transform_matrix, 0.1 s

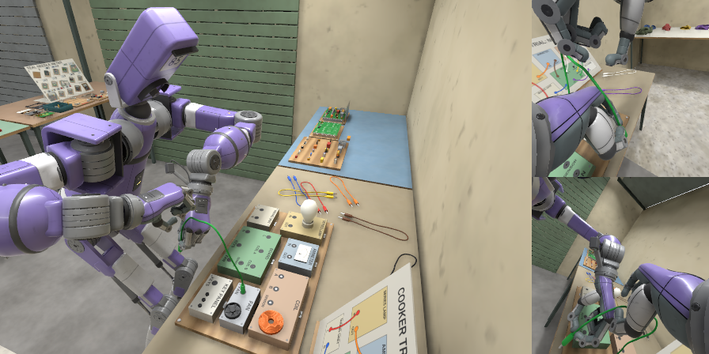R 334 -267 265, 22 44 -87, 45 75 49, 14, tips 17 27 107, 17 67 107, 6 44 75, -10 40 66. L 303 -246 151, -41 -17 -90, -55 83 9, 0, tips 17 -36 107, 19 -53 109, 7 -45 63, -11 -43 56. Base. Camera 622 -775 694, -16 85 -50, 98 19 1
right matrix: -0.867 0.447 0.221 0.334 0.498 0.749 0.438 -0.267 0.030 0.490 -0.871 0.265; gripper: 0.014; thumb: 0.017 0.027 0.107; index: 0.017 0.067 0.107; middle: 0.006 0.044 0.075; ring: -0.010 0.040 0.066
left matrix: -0.726 -0.555 -0.407 0.303 -0.535 0.827 -0.174 -0.246 0.433 0.091 -0.897 0.151; gripper: 0.000; thumb: 0.017 -0.036 0.107; index: 0.019 -0.053 0.109; middle: 0.007 -0.045 0.063; ring: -0.011 -0.043 0.056
base: 0.000 0.000 0.000

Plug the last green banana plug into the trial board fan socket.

right matrix: -0.858 0.461 0.227 0.329 0.513 0.747 0.423 -0.280 0.025 0.479 -0.877 0.283; thumb: 0.018 0.027 0.106
left matrix: -0.732 -0.548 -0.404 0.308 -0.528 0.832 -0.171 -0.242 0.430 0.088 -0.898 0.151; thumb: 0.018 -0.046 0.101; index: 0.021 -0.042 0.102; middle: 0.007 -0.044 0.062; ring: -0.010 -0.043 0.056
